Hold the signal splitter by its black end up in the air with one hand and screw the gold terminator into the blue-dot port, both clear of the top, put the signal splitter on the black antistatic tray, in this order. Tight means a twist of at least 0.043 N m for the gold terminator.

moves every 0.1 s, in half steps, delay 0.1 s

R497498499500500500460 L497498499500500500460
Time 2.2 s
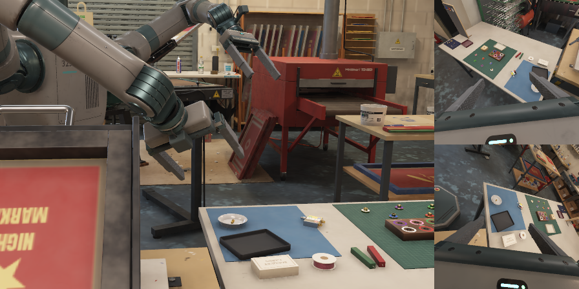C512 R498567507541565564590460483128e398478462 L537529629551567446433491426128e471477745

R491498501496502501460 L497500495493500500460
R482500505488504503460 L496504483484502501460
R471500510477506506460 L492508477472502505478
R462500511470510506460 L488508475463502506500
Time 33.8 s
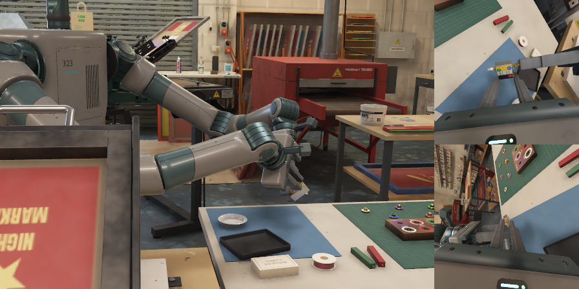C512 R555593562546555569497579439013e441571498 L549606569499579438454445430040e506578679

R497498499439426406500
R497498499439426406500
R497498499438424404500
R496496501438424404500
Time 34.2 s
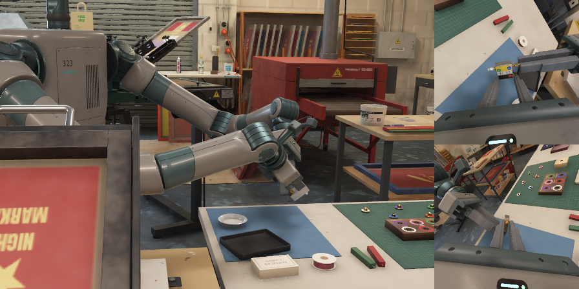C512 R555593562546555569560538430013e441571498 L549606569499579438454445430040e506578679

R497498499439424406500
R497498499439426406500
R497498499439426406500
R496498501438426404500
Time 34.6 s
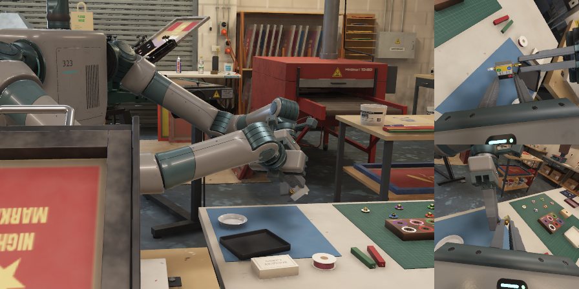C512 R555594562546555569589474462013e441570497 L549606569499579438454445430040e506578679

R497496499438426404500
R497498499439426406500
R497498499439426406500e504504509
R497498499439426406500
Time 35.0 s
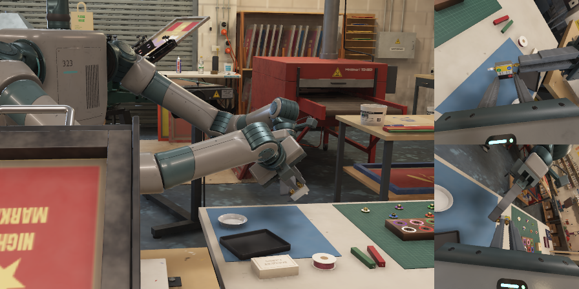C512 R555593562546555569565426515013e441570497 L549606569499579438454445430040e506578679

R497498499438424404500
R497496499443430413500
R497498499456446431500
R497498499470464455500
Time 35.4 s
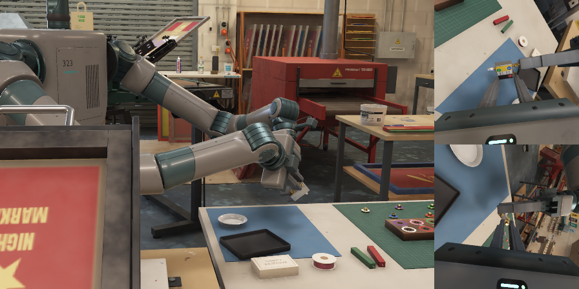C512 R555593562546555570509419558013e441571498 L549606569499579438454445430040e506578679

R496498501483482475500
hold
hold
R497498499
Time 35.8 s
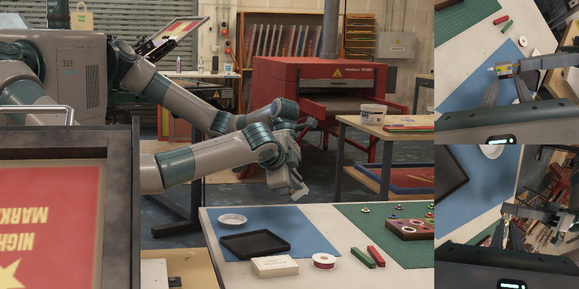C512 R554593562546555569496423564013e441571497 L549606569499579438454445430040e506578679

hold
R497498499500500500487
hold
hold
hold
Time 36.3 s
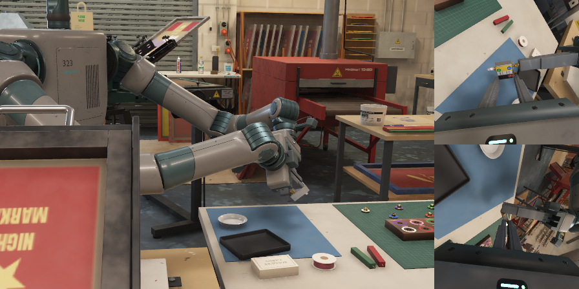C512 R554594562546555569496423564005e441571497 L549606569499579438454445430040e506578679

R497498499501502502500
R497498499517520525500
R497498499537544555500
R497498499554562580500
R497498499560572592500
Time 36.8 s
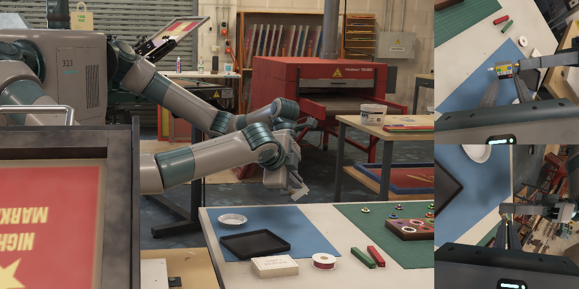C512 R554594562546555570527416548005e441571497 L549606569499579438454445430040e506578679

R497498499562574596500
R497498499563576597500
R497498499563576597500
R497498499563576597500e504506509
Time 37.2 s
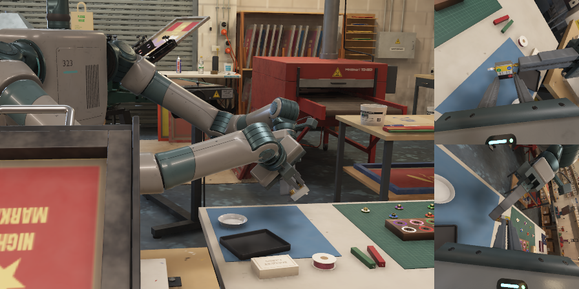C512 R555594562546555570579439496005e441570497 L549606569499579439454445430040e506578679

R497498499563576597500
R497498499563576597500
R497498499563576597500
R496498501562576596500
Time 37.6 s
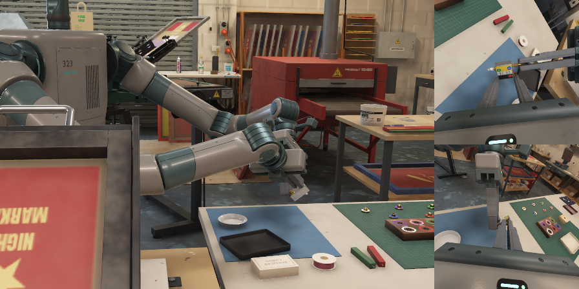C512 R555593562546555570584499446005e441571498 L549606569499579439454445430040e506578679

R496498501562576596500
R496498501563576597500
R496498501563576597500
R496498501563576597500
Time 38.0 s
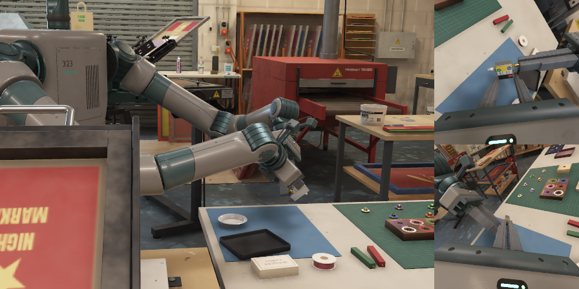C512 R555593562546555570538559429005e441571498 L549606569499579439454445430040e506578679

R496498501563576597500e506502508
R496498501563576597500
R496498501563576597500
R496498501563576597500
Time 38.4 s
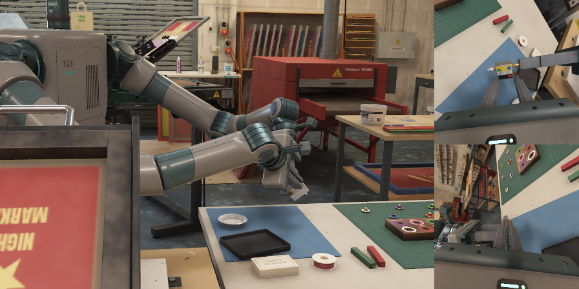C512 R555594562547555569468584455005e441572498 L549606569499579438454445430040e506578679

R496498501563574597500
R496498501563574597500
R496498501563574597500
R496496501563576597500e505504511
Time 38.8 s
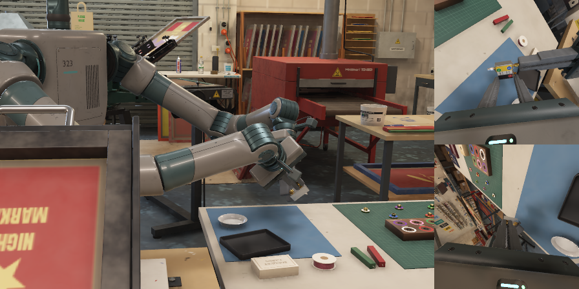C512 R555594562546555570419557509005e441572498 L549606569499579438454445430040e506578679

R496496501563576597500
R496496501563576597500
R497498502563576597500
R497498499562574596500
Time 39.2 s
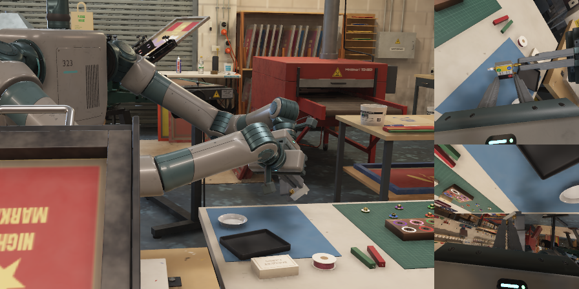C512 R555594562547555569423488562005e441573499 L549606569499579438454445430040e506578679

R497498499548556571500
R497496499528532541500
hold
hold
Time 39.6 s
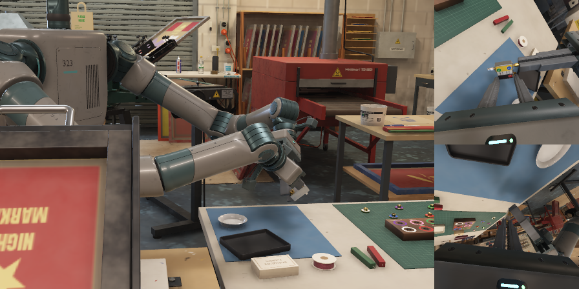C512 R555594562546555570442460571005e441573499 L549606569499579438454445430040e506578679

hold
hold
R497498499500500500510
R497498499500500500508
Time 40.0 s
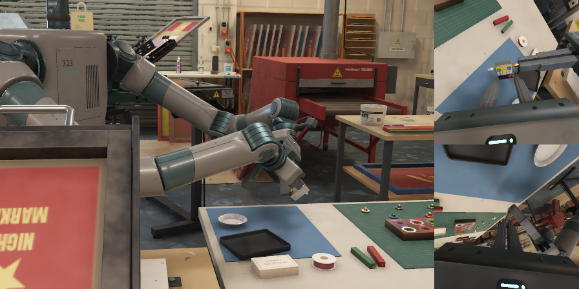C512 R555594562546555570442459571015e441573499 L549606569500579438454445430040e506578679

hold
hold
R496496501492490488500
R496496501475468459500
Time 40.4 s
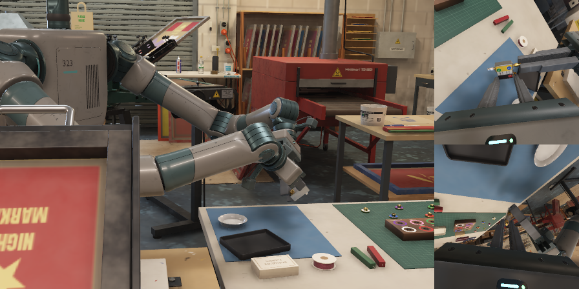C512 R555594562546555570439463570013e441573499 L549606569499579438454445430040e506578679

R497496499457446433500
R497498499445434414500
R497498499440428408500
R497498499438426404500
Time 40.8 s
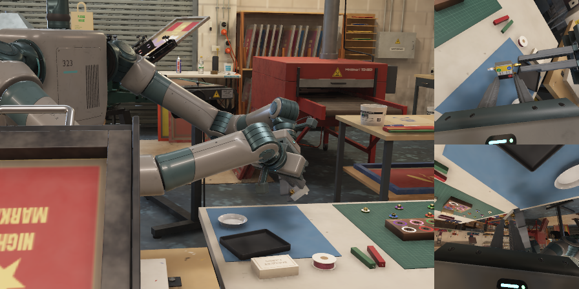C512 R555594562546555570414510549013e441572499 L549606569499579438454445430040e506578679

R497498499438426404500
R497498499438426404500
R497498499439426406500
R497496499439426406500
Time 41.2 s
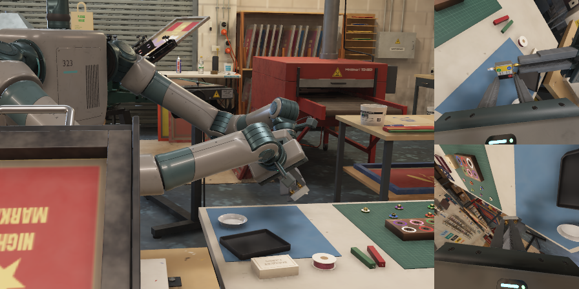C512 R555594562546555570425566498013e441571498 L549606569499579438454445430040e506578679

R497496499439426406500
R497496499438426404500
R497498499439426403500e502504506
R497498499438426404500
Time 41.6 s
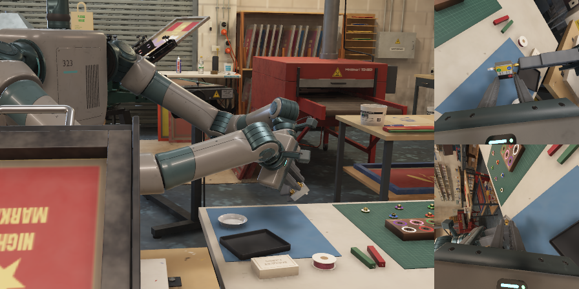C512 R555593562546555570488582443013e441571498 L549606569499579438454445430040e506578679

R497498499439426406500
R497496499438426404500
R496498498439424406500
R496498501438424404500
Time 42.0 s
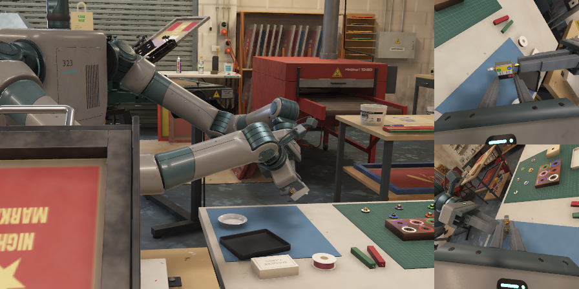C512 R555594562546555569547552428013e441571498 L549606569499579438454445430040e506578679

R497498499439426406500
R497498499438426404500
R497498499439426406500
R497498499438426404500
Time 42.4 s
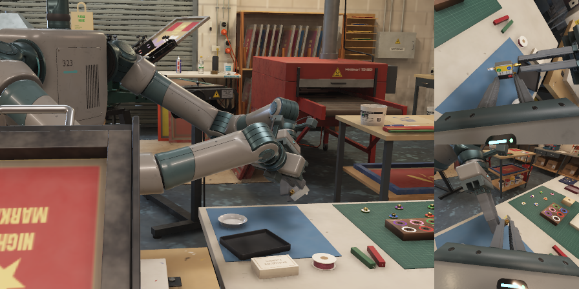C512 R555594562546555569586490450013e441571498 L549606569499579438454445430040e506578679

R497498499439426406500
R497498499438426404500
R497496499439426406500e506504508
R497496499438424404500
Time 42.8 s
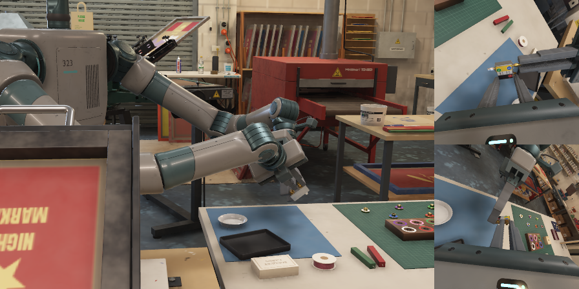C512 R555594562547555569575434501013e441571497 L549606569499579438454445430040e506578679

R496498501439424406500
R496498501438426404500
R496498501443432413500
R497498499456446431500
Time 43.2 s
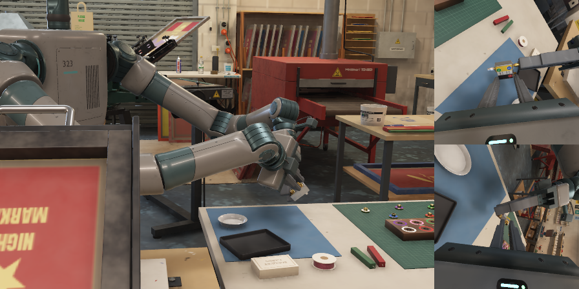C512 R554594562546555570515418555013e441571497 L549606569499579438454445430040e506578679

R497498499470464455500
R498498501483482475500
hold
R497498499498498497500
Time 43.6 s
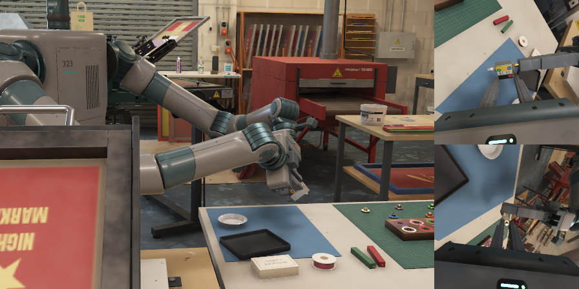C512 R555594562546555570496423564013e441571497 L549606569499579438454445430040e506578679

hold
hold
R497496499500500500487
hold
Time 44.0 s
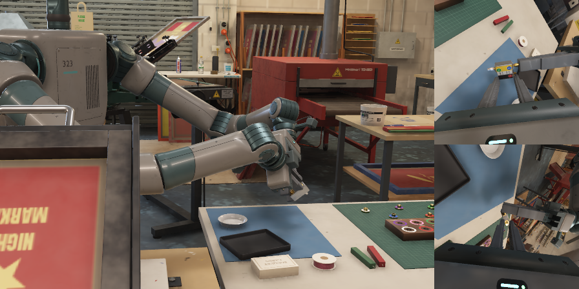C512 R555594562546555570496423564006e441571497 L549606569500579438454445430040e506578679

hold
hold
R497498499501502502500
R497498499517520525500
R497498499537544555500
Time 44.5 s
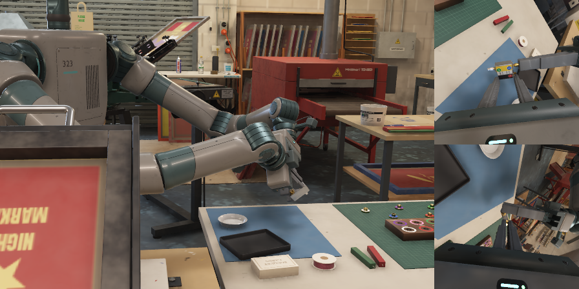C512 R555594562546555569500422562005e441571497 L549606569500579438454445430040e506578679

R497498499554564580500
R497498499562572591500
R497498499562574596500
R497498499563576597500
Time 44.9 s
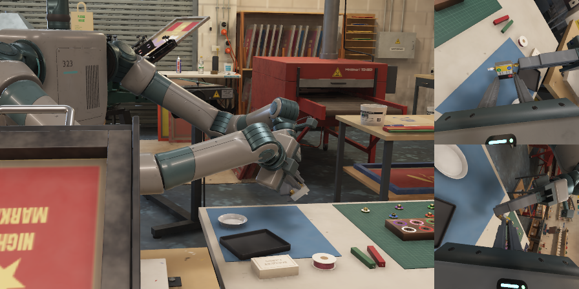C512 R555594562546555570564425517005e441571497 L549606569499579439454445430040e506578679

R497496499563576597500e504504509
R496498501562576596500
R496498501562576596500
R496498501563576597500
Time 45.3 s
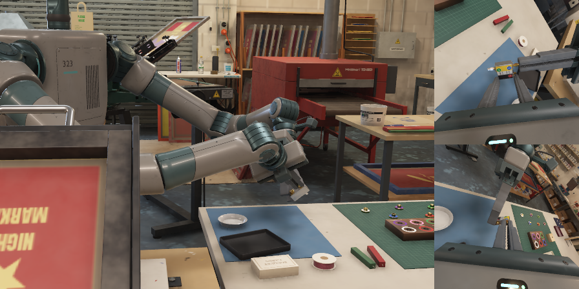C512 R555594562546555570589466468005e441571498 L549606569499579438454445430040e506578679

R497498499563576597500
R497498499563576597500
R497498499563576597500
R496498501563576597500
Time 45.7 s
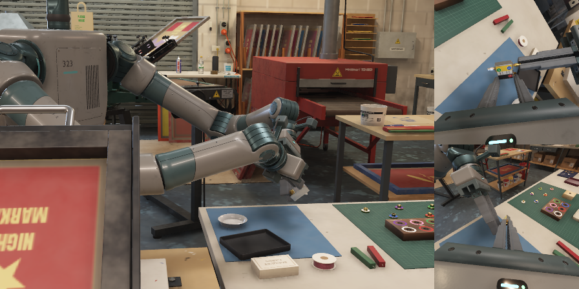C512 R555594562546555570566532432005e441571498 L549606569499579438454445430040e506578679

R496498501563576597500
R496498501563576597500
R496498501562576598500e504502509
R496498501562576598500
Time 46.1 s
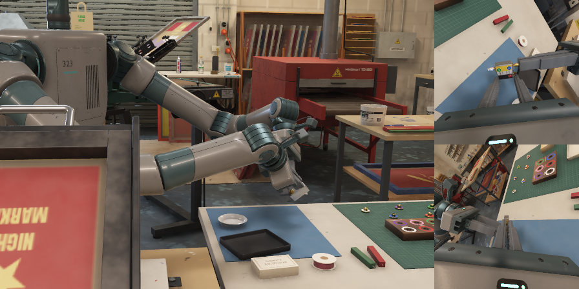C512 R555594562546555570503578437005e441571498 L549606569499579438454445430040e506578679

R496498501563576597500
R496498501563576597500
R496498501563576597500
R496498501563574597500
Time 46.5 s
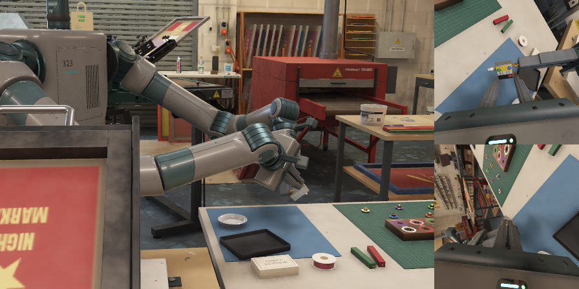C512 R555594562547555569438576481005e441572498 L549606569499579438454445430040e506578679

R496496501563574597500
R496496501563574597500
R496496501563576597500
R496496501563576597500e505504511
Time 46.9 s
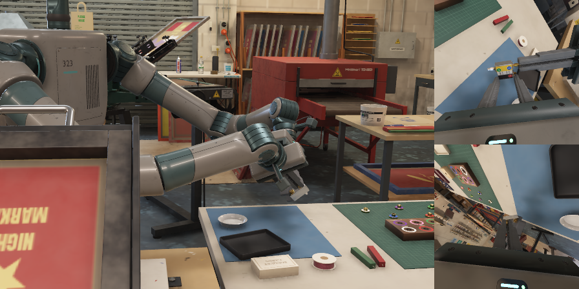C512 R555594562546555570411529537005e441572499 L549606569499579438454445430040e506578679

R496498501563576597500
R496498501562574596500
R497498499548556571500
R497496499528532541500
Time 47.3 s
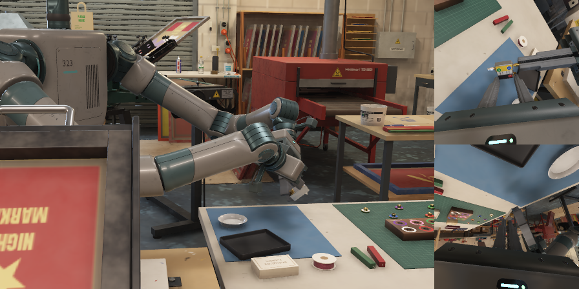C512 R555594562547555569436467569005e441573500 L549606569499579438454445430040e506578679

hold
hold
hold
hold
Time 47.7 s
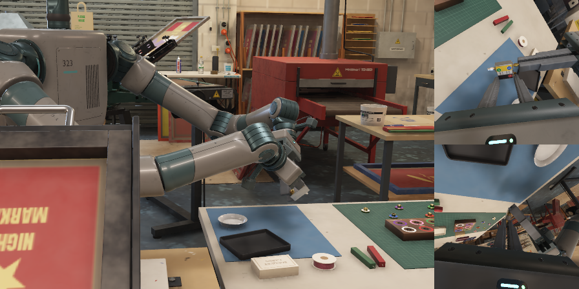C512 R555594562546555569443459571005e441573500 L549605569500579438454445430040e506578679

R496498501500500500510
R496498501500500500508
R497498499
R497498499
